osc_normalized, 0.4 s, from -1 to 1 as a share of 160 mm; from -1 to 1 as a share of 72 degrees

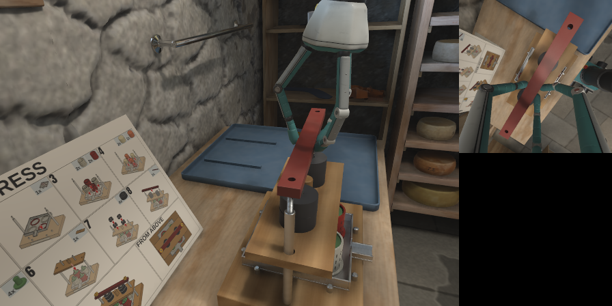R 454 159 249, 14 -2 -99, -99 5 -14, 25, tips 0 -25 199, 11 11 197, -11 11 197. Base. Camera 428 622 453, 31 -85 -43, -95 -31 -6

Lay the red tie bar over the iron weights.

[0.002, 0.005, -0.034, -0.002, 0.008, 0.000, 0.88, 0.000, 0.000, 0.000, 0.000, 0.000, 0.000, 0.000, 0.000, 0.000, 0.000, 0.000, 0.000]
